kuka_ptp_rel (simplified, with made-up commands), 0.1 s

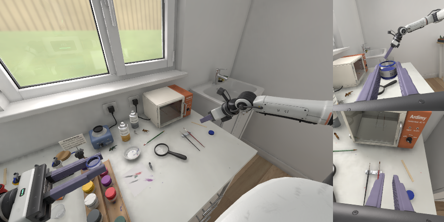R joints 85 100 -98 108 -105 39 19, 470 -539 150, 64 -4 -77, -7 -100 -1, 20. L joints 34 41 -45 102 -45 48 -79, 431 -11 251, 0 -100 0, -100 0 0, 36. Torso joints 332. Base. Head -35 34. Camera 143 -50 580, 68 -47 -56, -57 -82 0

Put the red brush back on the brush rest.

L: GRIP(0.2)
